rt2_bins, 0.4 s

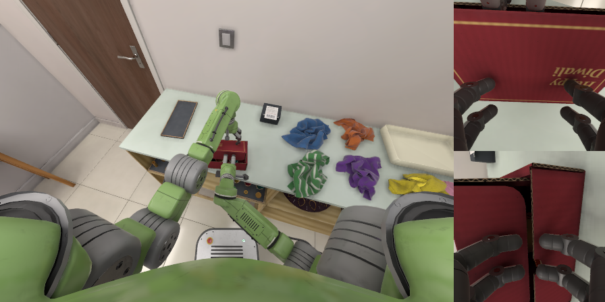R 472 -14 83, 85 -8 -52, -52 5 -85, 17, tips 19 -15 131, 18 18 133, -18 15 130, -18 -13 130. L 576 -4 129, 4 0 -100, 6 100 0, 80, tips 18 48 147, 18 -48 147, -18 -48 147, -18 48 146. Base. Head 0 57. Camera 102 -1 761, 54 0 -84, 0 -100 0

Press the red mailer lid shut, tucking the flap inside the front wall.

0 122 128 127 128 128 128 224 127 128 128 128 124 125 128 128 128 128 127 128 126 129 125 128 128 128 95 128 128 128 128 128 128 128 128 128 128 128 128 128 128 128 128 128
